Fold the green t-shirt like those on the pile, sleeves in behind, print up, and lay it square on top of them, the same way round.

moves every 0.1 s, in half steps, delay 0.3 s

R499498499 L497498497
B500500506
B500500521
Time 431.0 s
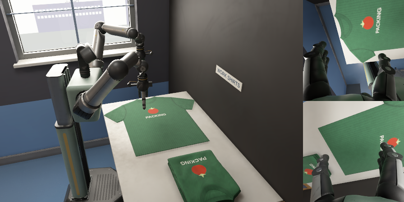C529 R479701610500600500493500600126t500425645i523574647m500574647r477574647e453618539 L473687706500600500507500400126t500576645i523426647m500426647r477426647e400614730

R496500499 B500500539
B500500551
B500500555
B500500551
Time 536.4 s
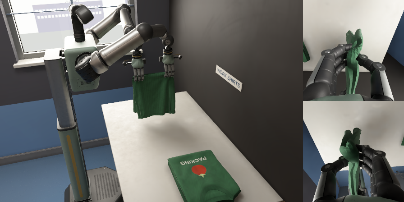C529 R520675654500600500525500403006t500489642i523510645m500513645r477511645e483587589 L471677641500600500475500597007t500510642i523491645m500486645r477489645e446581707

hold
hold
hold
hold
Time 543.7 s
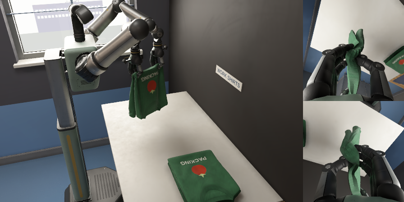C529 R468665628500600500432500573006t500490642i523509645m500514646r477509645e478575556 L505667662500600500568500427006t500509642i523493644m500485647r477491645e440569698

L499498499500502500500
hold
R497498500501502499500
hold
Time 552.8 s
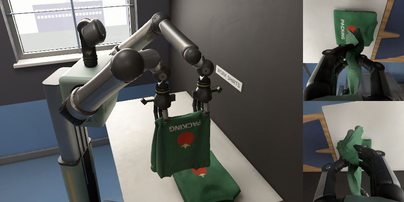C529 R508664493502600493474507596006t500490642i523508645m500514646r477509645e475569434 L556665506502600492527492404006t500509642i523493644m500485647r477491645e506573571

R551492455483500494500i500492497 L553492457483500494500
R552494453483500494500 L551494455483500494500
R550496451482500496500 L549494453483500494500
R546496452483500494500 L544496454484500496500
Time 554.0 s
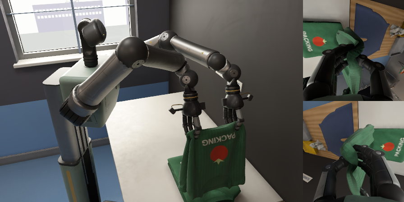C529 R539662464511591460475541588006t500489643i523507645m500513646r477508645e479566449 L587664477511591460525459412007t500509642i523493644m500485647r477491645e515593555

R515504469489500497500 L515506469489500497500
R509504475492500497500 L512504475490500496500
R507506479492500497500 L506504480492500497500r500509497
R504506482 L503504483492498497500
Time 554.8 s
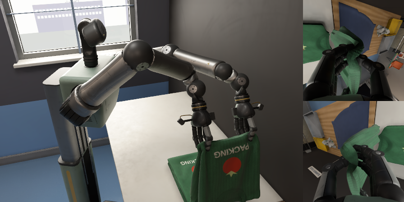C529 R546665450514584448477554581006t500489643i523507645m500513646r477508645e482569450 L594667463515584448523446419007t500509643i523493644m500485647r477491645e516605547

Rm500486496 L496500499499500499500m500515495
Li500506497
hold
Ri500492497
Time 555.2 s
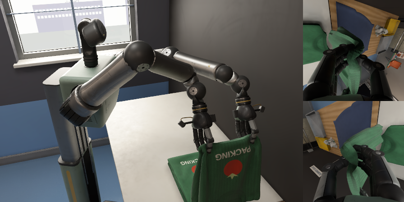C529 R547666448515583446477556580006t500489643i523507645m500513646r477508645e483570451 L595667461515583447523445420007t500509643i523494645m500485647r477491645e515606546

hold
R497498500
hold
L494498506
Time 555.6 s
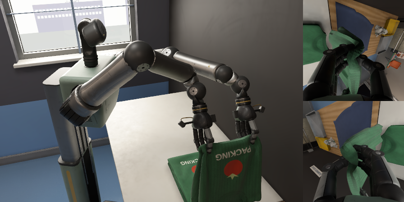C529 R547666448515583446478556580006t500489643i523507645m500513646r477508645e483570451 L595668461516583446523444420007t500510643i523494644m500485647r477492645e515606546

hold
L494496506
hold
hold
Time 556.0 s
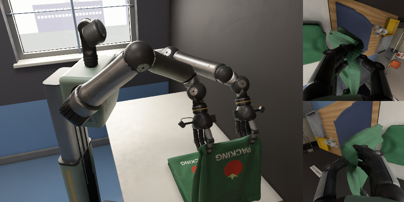C529 R547666448515583446478556580006t500489643i523507645m500512646r477508645e483570450 L595668461516583446523444420007t500510643i523494644m500485647r477492645e516606547

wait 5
R497500503 L496502501
R497504503499498501500 L496506501499500501500
R497510503 L494512503
R499516504 L494516506
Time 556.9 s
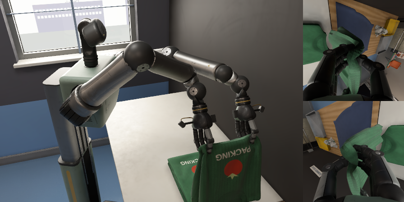C529 R547666448515583446478556580006t500489643i523507645m500512646r477508645e483570450 L595667461516583446523444420007t500510643i523494644m500485647r477492645e516606547

R497524506 L496522507
R494530508e515516507 L496528510
R493532515501500499500e517516509 L491534517
R491536523503500500500e518520507 L490536524503500500500
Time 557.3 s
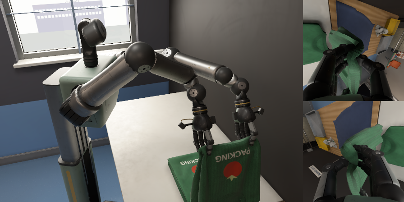C529 R547669448515583446476556579006t500489643i523507645m500512646r477507645e485572451 L595671461515583446523444420007t500510643i523494644m500485647r477492645e516608547

R490536530506500500500e518522507 L488536531506500500500
R488536534506500500500 L488536534506500500500
R487534535504500501500 L487532538504500501500
R488530537504500501500 L485530539504500501500
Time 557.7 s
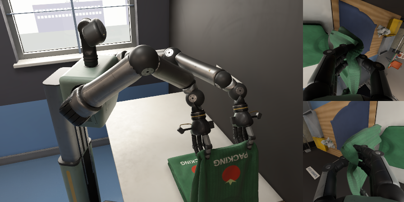C529 R546677451515584447476555580006t500489643i523507645m500513646r477507645e488575452 L594679465515584447523445420007t500510643i523494644m500485647r477492645e519608552

R488530539506500500500 L487530541504500501500
R487530538506500500500m500486495 L488530539506502503500
R487532538506500503500 L487530538507502502500
R487530538506500503500 L485532537506500500500
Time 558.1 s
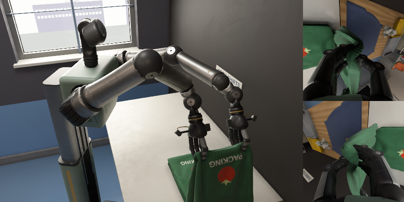C529 R544685459514586451476551582006t500489643i523507645m500513646r477507645e491579454 L591687472514586451524449418007t500509643i523494644m500485647r477492645e521608559

R487530538506500500500 L488530539504500501500
R487530538506500500500 L488530539504500501500
R487532538504500501500 L485532539504500501500
R488530537504500501500 L485530537504500501500e508518523
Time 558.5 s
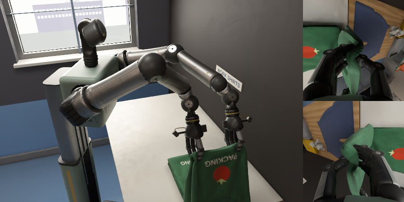C529 R541692467513588454475548584006t500489643i523507645m500513647r477507645e494583457 L589694480513588454524452416007t500509643i523494644m500485647r477492645e522608565

R487532538 L487530538504500501500e508520526
R487532538503500500500 L488530539504500501500e507518524
R485530537504500499500 L487530535
R487528535506500500500e511520523 L488528534503500500500
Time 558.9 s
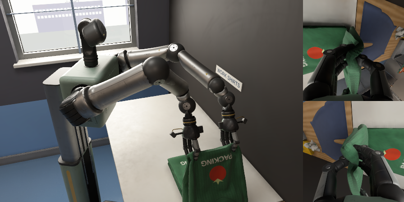C529 R539699475512590457475544586006t500489643i523507645m500513647r477507645e497588461 L587701489512589457525455414007t500509643i523494644m500485647r477492645e524610572

R488526531 L488524531503500500500
R491522525 L488520525503500500500
R491518520503500500500 L493516521503500500500e504520510
R493512515 L494512517e504522510
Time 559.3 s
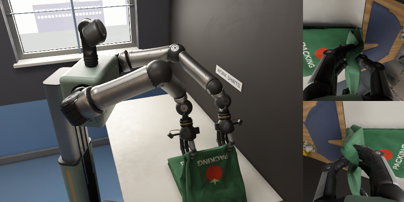C529 R537706483512591460475542587006t500489643i523507645m500513647r477508645e499592466 L585708496511590459525457413007t500509643i523494644m500485647r477492645e525612577

R494506508 L494508508
R494504506 L494504506
hold
hold
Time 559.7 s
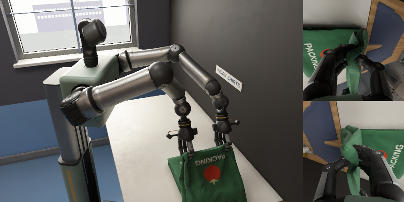C529 R536710487511591461474541588006t500489643i523507645m500513647r477507645e500595468 L583712501511591460525459413007t500509643i523494644m500485647r477492645e525614580

hold
hold
hold
R497498497 L499498496
hold
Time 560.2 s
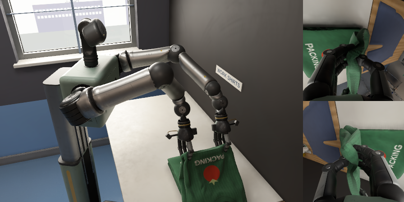C529 R535710488511591461474541588006t500489643i523507645m500513647r477507645e500595468 L583712501511591460525459413007t500509643i523494644m500485647r477492645e525614581

R497498497
hold
hold
hold
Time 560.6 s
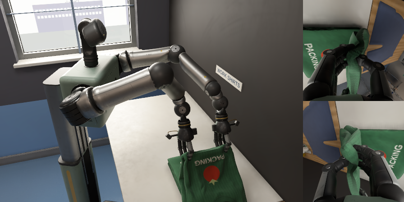C529 R535710487511591461474541588006t500489643i523507645m500513647r477507645e500595468 L583712501511591460525459412007t500509643i523494644m500485647r477492645e525614580

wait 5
R499500501 L499498501
R497502503500502500500 L499500504503500500500
R496506507 L497504508
R496510510 L494506511
R494512514503500500500 L493512515
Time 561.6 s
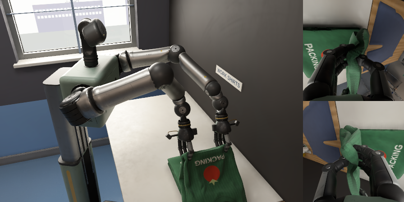C529 R535710488511591461475541588006t500489643i523507645m500513647r477507645e501596468 L583712501511591461525459412007t500509643i523494644m500485647r477492645e525614580

R493514518 L491514520
R491518523 L490520524
R491522525 L491522525503502500500
R490524527501500499500 L491524528
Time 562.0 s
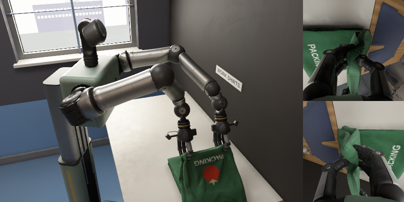C529 R535713491511592462475540588006t500489643i523507645m500513647r477507645e501598470 L583715504511592462525460412007t500509643i523494644m500485647r477492645e526615582

R491524528503500500500 L490524527
R490526530 L488524528e503524520
R488524528e508532517 L491522528501500501500e501528521
R488526528501500499500e508542509 L490524530e501526518
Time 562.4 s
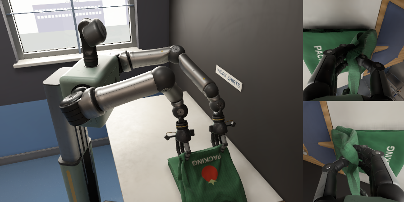C529 R533719497511592462475539589006t500489643i523507645m500513647r477508645e503603474 L581721510511592463525461411007t500509643i523494644m500485647r477492645e526617586

R488526528503500500500e507540510 L490526530503500500500
R491524528 L491524528
R490524527 L490524527
R488526528503500500500 L488524528501500501500
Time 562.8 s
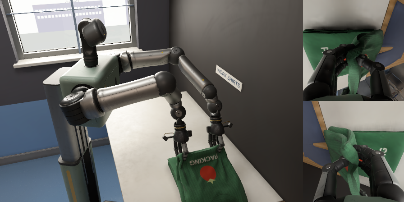C529 R531725503510593463475538589006t500489643i523507645m500513647r477508645e504610478 L579726517510593464525462411007t500509643i523494644m500485647r477492645e526621592

R488524528i500491496 L490522530503500500500
R490524527503500500500 L490522527503500500500e500524517
R490524527503500500500 L490524527e500528520
R491524528503500500500e500534517 L490524530503500500500e498524516
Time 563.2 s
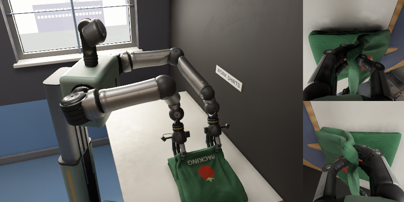C529 R529731509510593465475537589006t500489643i523507645m500513647r477508645e504615483 L578732523510593465525463410007t500509643i523494644m500485647r477492645e525623596

R490524530e500540511 L491522528503500500500e498520510
R488524528503500500500e500538514 L490524527e501514510
R490522524503500500500 L488522525503500500500e497512508
R490518524 L490518524e497512508
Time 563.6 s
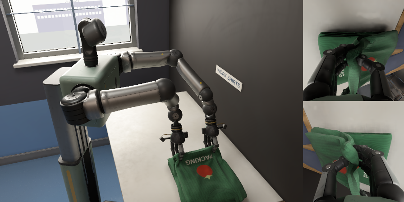C529 R528736516509594466474535590006t500489643i523507645m500513647r477508645e504622487 L576738530510594467526465410007t500509643i523494644m500485647r477492645e525628600

R490514521503500500500 L493514521503500500500m500515494e500508503
R493510515t500520489 L493510518
R494508511503500500500 L493506513503500500500
R494504508 L496504507
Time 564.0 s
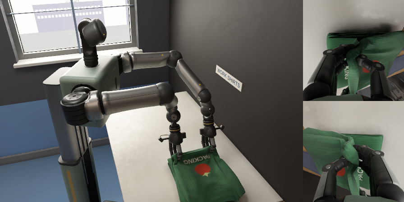C529 R526741521509594467474534591006t500489643i523507645m500513647r477508645e504627490 L574742535509594468526467409007t500509643i523494644m500485647r477491645e524630603

R496502504 L496502504
hold
L497498500
hold
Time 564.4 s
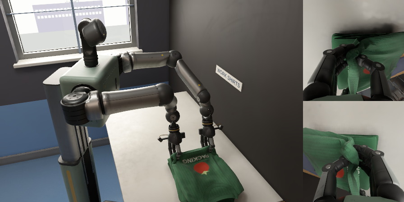C529 R526742524509595469474533591006t500489643i523507645m500513647r477508645e503628492 L574744537509595469526468409007t500509643i523494644m500485647r477491645e524630604

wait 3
R497500500 L497500500
R496502501503500500500 L496502501501500501500
R496504504 L496504504
R494504506e500518497 L496504507e501514501
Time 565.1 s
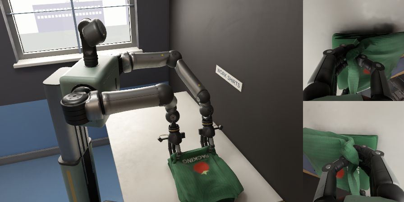C529 R526742524509595469474533591006t500489643i523507645m500513647r477508645e503628492 L573744537509595469526468409007t500509643i523494644m500485647r477491645e524630604

R494506508503500500500e501522496 L494504508e498516507
R494506508e500520497 L496504510503500500500e500518503
R494504508503500500500e500514500 L496504507504500501500
R494504508503500500500r500492496 L494504508
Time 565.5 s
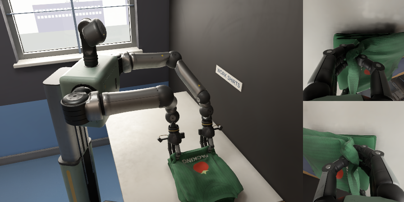C529 R525744525509595470474531591006t500489643i523507645m500513647r477508645e503631491 L573745539508595470526468409007t500509643i523494644m500485647r477491645e523632605

R496502507503500500500 L494502506503500500500
hold
R497500503
hold
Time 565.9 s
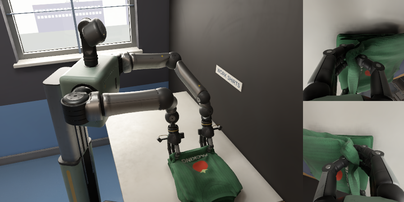C529 R525745527508596472474530592006t500489643i523507645m500513647r477508645e503633491 L572747541508596472526471408007t500509642i523494644m500485647r477491645e523633606

hold
Rt500520490
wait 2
R496498499503500500500t500519491i500492497m500486495r500492497 L499500501503500500500t500483491m500514494
R497498500504500501500t500511495i500497499m500491497r500497499 L499498504t500490496i500501499m500510496r500504498
R497498503506500503500t500498500i500506501m500500499r500506501 L497498506506500500500t500504501i500492502m500501499r500495501
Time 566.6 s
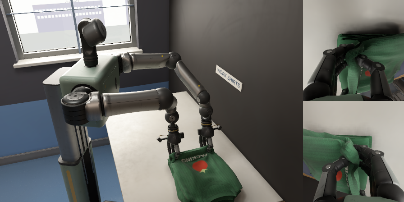C529 R525745527508596472474529592006t500489643i523507645m500513647r477508645e503633491 L572747541508596472526471408007t500509642i523494644m500485647r477491645e523633605

R496498504506500503500t500496501m500500499r500505501 L496498507507500502500t500507502
R494498506506500500500t500492502i500509501m500504499r500508501 L494498506t500511502i500489502m500498499r500492501
R496496504506500500500t500495501i500505500m500501499r500504500 L494496506504500501500t500508502i500493501m500501499r500495501
R496496504504500501500t500492501i500507500m500504499r500506500 L496496507506500500500t500510501i500494500m500497499r500494500
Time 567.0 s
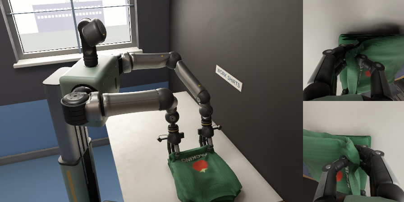C529 R524745528507596475473526593009t500488644i523511646m500514647r477511646e504633489 L572747542507596475526474407010t500511643i523490645m500484647r477488646e524632604

R494498506504500501500t500495501i500502500m500501500r500502500 L496496504506500500500t500507501i500498500m500499500r500498500
R496498507504500501500t500492500i500504500m500504500r500504500 L496498504504500501500t500509501i500496500m500495500r500496500
R497496506504500501500t500498500i500501500m500502500r500502500 L497496506504500501500t500502500i500498500m500497500r500498500
R497496506506500500500t500497499i500504500m500505500r500505500 L496496507504500501500t500503500i500495500m500494500r500495500
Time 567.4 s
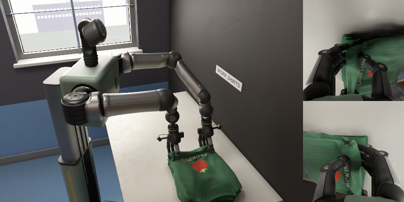C529 R524744530506597478473523594019t500480645i523518646m500517646r477517646e504632487 L572746544507597478527477406021t500521645i523482647m500483646r477482647e524631604

R496498504506500500500t500501499i500502500m500502500r500502500 L494496506504500501500t500499500i500498500m500497500r500498500
R496498504504500501500t500497499i500505500m500505500r500505500 L494496506506500500500t500503500i500495500m500495500r500495500
R494498506504500501500t500499500i500502500m500502500r500502500 L496496504506500500500t500500499i500498500m500498500r500498500
R496496507504500501500t500496500i500505500m500505500r500505500 L494496506504500501500t500504500i500495500m500496500r500495500
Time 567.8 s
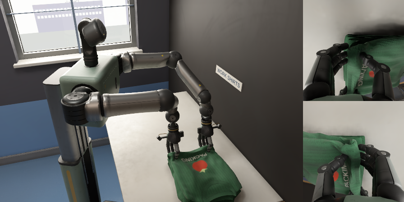C529 R523744531505598482473519594027t500476645i523521647m500521646r477521647e505632486 L571746546505598481527480406030t500526645i523478647m500478646r477478647e524631603

R496496507504500501500t500498500i500502500m500502500r500502500 L496496507504500501500t500501500i500499500m500499500r500499500
R496498507506500500500t500495500i500505500m500505500r500505500 L496496507504500501500t500504500i500496500m500496500r500496500
R494498506506500500500t500498500i500501500m500501500r500501500 L496498507504500501500t500501500i500499500m500499500r500499500
R496496504504500501500t500496500i500504500m500504500r500504500 L494498506506500500500t500504500i500495500m500495500r500495500
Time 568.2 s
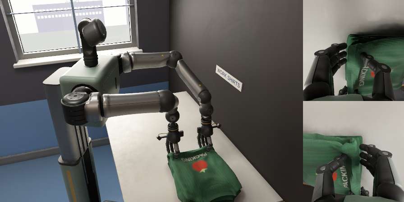C529 R523744533504599484473516595033t500474645i523525647m500525646r477525647e505632485 L571746547505599484527484405035t500527645i523474647m500474647r477474647e524630602

R496496504504500501500t500498500i500502500m500502500r500501500 L494496506506500500500t500501500i500499500m500499500r500499500
R497494503t500495500i500505500m500505500r500505500 L496492504t500504500i500496500m500496500r500496500
R496490501t500493500i500507500m500507500r500507500 L499488501501500501500t500507500i500494500m500494500r500494500
R497480500t500490500i500510500m500510500r500510500 L497480500501500501500t500510500i500490500m500490500r500490500
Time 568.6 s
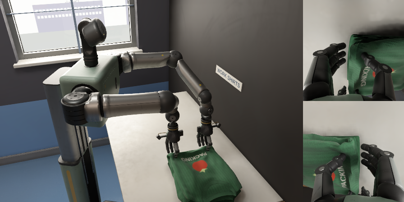C529 R522744535503599488472513595039t500470645i523528647m500528647r477528647e505632483 L570746548504599488527487405041t500530645i523471647m500471647r477471647e524629601

R497470500503500500500 L496470499503500500500m500492500
R497462497504500501500 L497462497503500500500
R499458493 L499456496503500500500
R500454492503500500500 L499452493504500501500
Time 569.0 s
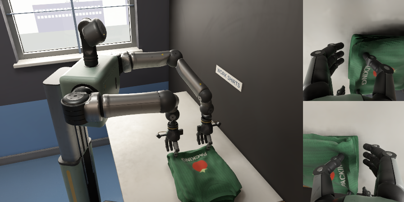C529 R522741535503599489472511595054t500463645i523536647m500536647r477536647e505630482 L570743549503599489527489404055t500537645i523465647m500464647r477464647e524627601

R499454490503500500500 L499452490504500501500
R500452486504500501500 L502452487
R502450484 L500452486503500500500
R503450483501500501500e499464476 L500450483504500501500
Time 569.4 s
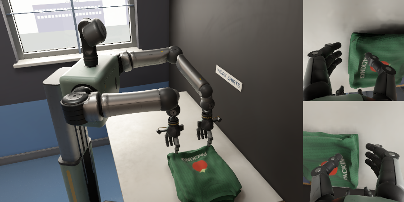C529 R522732534503600492472509596061t500460645i523539647m500539647r477539647e506624477 L570734548503600491527491404061t500540645i523461647m500461647r477461647e524621601

R502450482503500500500e497464475 L502448482504500501500
R502454482503500500500e498472472 L503452480
R502460482503502503500e495464480 L502458482503500500500
R503470486e494466489 L500470486
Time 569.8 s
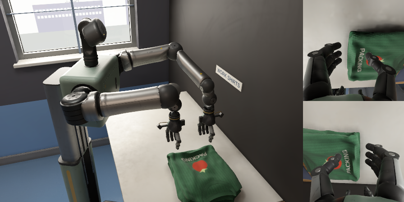C529 R523721531502600494472507596061t500460645i523539647m500539647r477539647e506617471 L571723545502600494527493404061t500540645i523461647m500461647r477461647e524615598

R502482490e496476496 L499482490
R497492494e497486500 L499490496
Re499494501
R497498500
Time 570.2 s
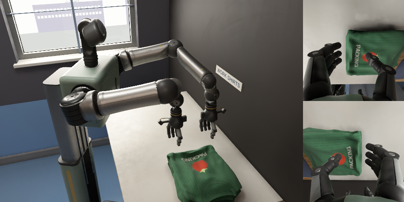C529 R524714528501600495473505596061t500460645i523539647m500539647r477539647e505610468 L572716542502600495528495404061t500540645i523461647m500461647r477461647e524611595

hold
R497498497t500498500i500502500m500502500r500502500
R494500491501498499500t500495500i500505500m500505500r500505500
R493500484t500493500i500507500m500507500r500507500
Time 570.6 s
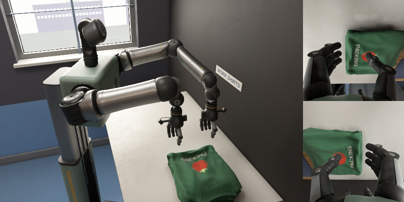C529 R524713528501600495473505596061t500460645i523539647m500539647r477539647e505609468 L572715542502600495528495404061t500540645i523461647m500461647r477461647e524611595

R489500472
R485500459500498500500
R481502446500496500500
R480506433501496501500
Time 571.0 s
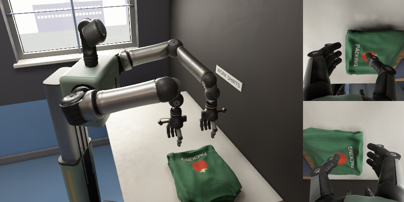C529 R523713525502600496472505596072t500455645i523545647m500545647r477544647e505609464 L572715542502600495528495404061t500540645i523461647m500461647r477461647e524611595

R476512423501496501500
R474516419500494500500
R473520418500494500500
R477522425501494501500e481506432
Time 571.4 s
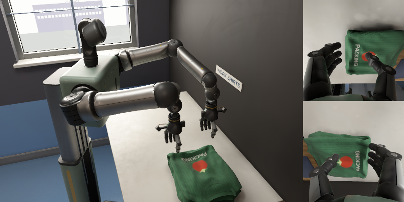C529 R520715512501600496469504595075t500453645i523546647m500546647r477545647e503609451 L572715542502600495528495404061t500540645i523461647m500461647r477461647e524611595

R478528429501494501500e481508440
R482530436500494500500
R484534440500494500500
R484538446501494501500
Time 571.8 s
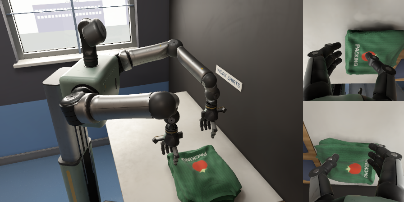C529 R515720495501600497464503593075t500453645i523546647m500546647r477545647e499610436 L572715542502600495528495404061t500540645i523461647m500461647r477461647e524611595

R486540452501494501500
R489542455500494500500
R492544460501494499500
R493546467501494499500e486548469
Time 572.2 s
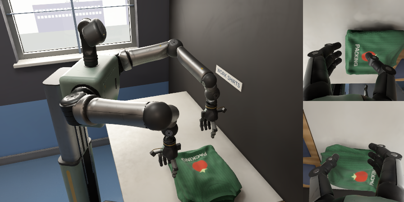C529 R513729483500600498460502592075t500453645i523546647m500546647r477546647e496615426 L572715542502600495528495404061t500540645i523461647m500461647r477461647e524611595

R495550472500494500500e489552474
R496552476500494500500e490556479
R499552482500494500500e489558483
R497552486501494501500
